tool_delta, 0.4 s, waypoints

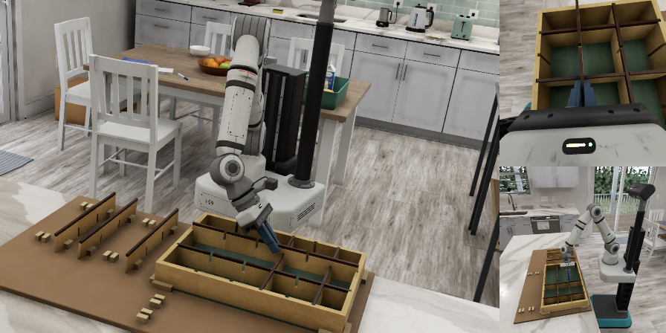R 143 750 1345, 61 76 -21, -32 0 -95, 6. Base. Camera 835, 4 38 93, 99 -11 0

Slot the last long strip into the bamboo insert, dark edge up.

R489499513500500500494 B500500500
